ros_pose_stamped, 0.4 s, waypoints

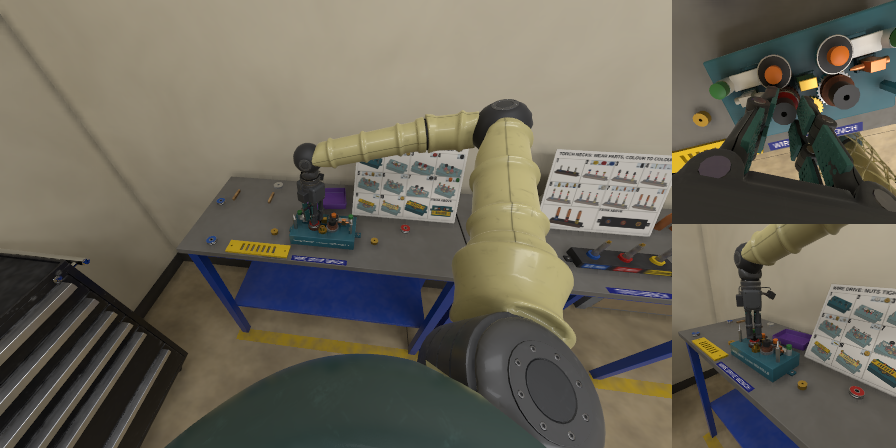R 684 -346 107, -1 0 -100, -96 -27 1, 24. Base. Head -35 45. Camera 117 -47 702, 58 -41 -71, -57 -82 0
pose: {position: {x: 0.6844, y: -0.3458, z: 0.1066}, orientation: {x: 0.796, y: -0.606, z: -0.002, w: 0.002}}
gripper: {position: 0.0243}
base: {forward: 0.0000, left: 0.0000, turn_left: 0.000}
head: {pan: -0.611, tilt: 0.786}

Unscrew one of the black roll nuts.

pose: {position: {x: 0.6845, y: -0.3465, z: 0.1062}, orientation: {x: 0.970, y: -0.242, z: -0.003, w: 0.002}}
gripper: {position: 0.0185}
